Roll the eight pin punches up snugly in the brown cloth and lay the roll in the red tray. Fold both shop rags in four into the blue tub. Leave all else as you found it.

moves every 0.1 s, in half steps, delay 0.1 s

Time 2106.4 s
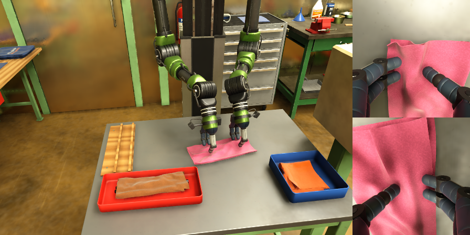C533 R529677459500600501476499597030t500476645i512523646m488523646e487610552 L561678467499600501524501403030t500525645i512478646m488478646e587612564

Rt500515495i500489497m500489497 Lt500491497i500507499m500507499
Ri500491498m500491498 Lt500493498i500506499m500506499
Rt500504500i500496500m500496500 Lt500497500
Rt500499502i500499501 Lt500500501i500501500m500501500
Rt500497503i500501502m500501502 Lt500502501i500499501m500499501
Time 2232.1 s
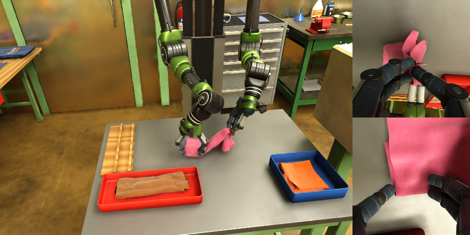C533 R511676449501600500600499498046t500468646i512531647m488531647e496600527 L552654457456590496507500400000t500508645i512496647m488496646e587612562

R500510502
R500510502
R498508502
R498506502
hold
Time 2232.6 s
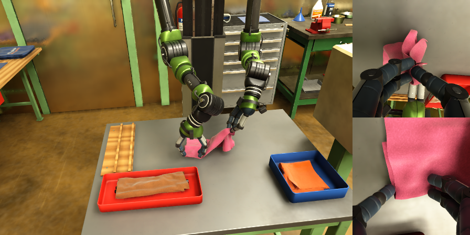C533 R511678449502600500600498497046t500468646i512531647m488531647e496599526 L552654457456590496507500400000t500508645i512496647m488496646e587612562

hold
Rt500501500i500499500m500499500
hold
Rt500504499i500497500m500497499
Rt500513497i500491498m500490498
Rt500520493i500484496m500484496
Rt500517495i500486497m500486497
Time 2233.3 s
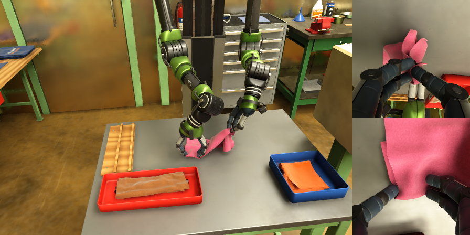C533 R511678449502600500600498497032t500476644i512526645m488525645e496599526 L552654457456590496507500400000t500508645i512496647m488496646e587612562

Rt500507499i500492499m500492499
Rt500500502i500498501m500498501
Rt500493503i500504502m500505502
Rt500487504i500509503m500510503
Rt500487503i500510502m500510502
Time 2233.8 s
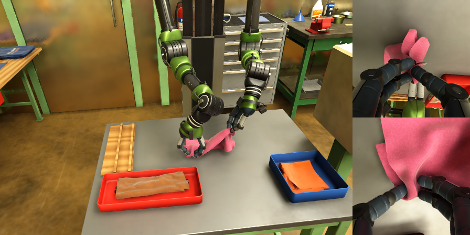C533 R511678449502600500600498497017t500483643i512518645m488518645e496599526 L552654457456590496507500400000t500508645i512496647m488496646e587612562

Rt500490502i500510502m500509502
Rt500492501i500508501m500507501
Rt500493501
Ri500505501m500504500
Rt500501500i500499500m500498499
Rt500509498i500492498m500492498
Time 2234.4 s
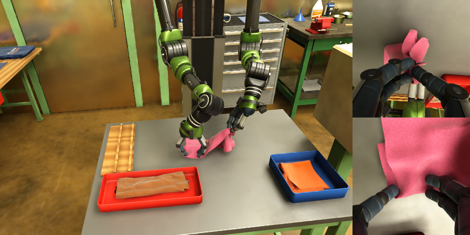C533 R511678449502600500600498497038t500473645i512528646m488528647e496599526 L552654457456590496507500400000t500508645i512496647m488496646e587612562

Rt500517495i500486497m500485497
Rt500520493i500484496m500484496
Rt500511497i500490498m500490498
Rt500503500
Rt500496503i500501501m500502501
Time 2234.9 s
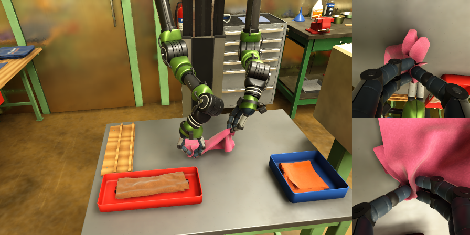C533 R511678449502600500600498497004t500491639i512513643m488512643e496599526 L552654457456590496507500400000t500508645i512496647m488496646e587612562

Rt500489504i500507502m500508502
Rt500486504i500511503m500511503
Rt500488504i500510503m500510503
Rt500492502i500508502m500507502
Rt500494502i500506502m500505501
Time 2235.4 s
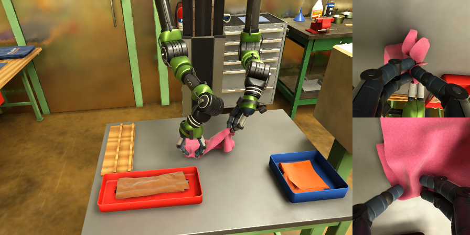C533 R511678449502600500600498497025t500479644i512521646m488521646e496599526 L552654457456590496507500400000t500508645i512496647m488496646e587612562

Rt500495501i500505501
Rt500495501m500501500
Rm500499500
hold
Ri500502501
hold
Ri500501501
Ri500501500
L498500502
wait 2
Rt500498501i500501500
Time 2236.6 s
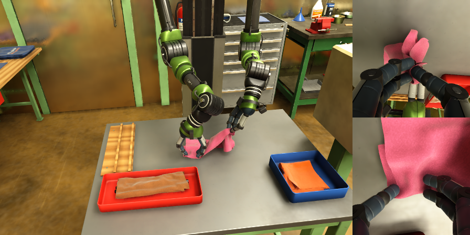C533 R511677449501600500600499497033t500474645i512525647m488524647e496599526 L552654457456590496507500400000t500508645i512496647m488496646e587612562

hold
Rt500503499i500497499m500497499
Rt500511497i500491498m500491498
Rt500518494i500486496m500486496
Rt500516494i500487496m500487496
Rt500507498i500493499m500493498 L498498502
Rt500500501i500499501m500498500
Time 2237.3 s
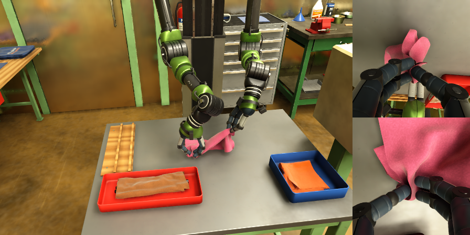C533 R511678449501600500600499497004t500491640i512512643m488512643e496599526 L552655457456590496507500400000t500508645i512496647m488496646e587612562

Rt500496503i500502502m500501502
Rt500491503i500506502m500506502
Rt500489503i500508502m500508502
Rt500491503i500508502m500508502
Rt500494502i500507502m500507502
Ri500503501m500502501
